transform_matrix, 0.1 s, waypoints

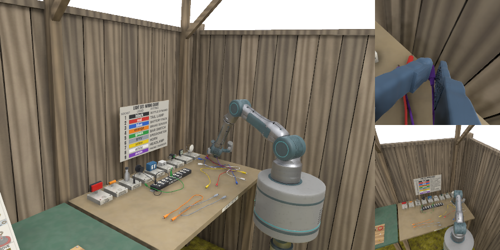R 643 -459 901, 40 -83 -39, -89 -46 7, 10. Base. Camera -196 1503 1619, 48 -85 -23, -87 -50 5
matrix: 0.232 -0.888 0.398 0.643 -0.318 -0.456 -0.831 -0.459 0.919 0.067 -0.388 0.901; gripper: 0.010
base: 0.000 0.000 0.000

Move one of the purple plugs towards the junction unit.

matrix: 0.013 -0.974 0.226 0.642 -0.460 -0.207 -0.864 -0.436 0.888 -0.092 -0.451 0.941; gripper: 0.006
base: 0.000 -0.001 0.000
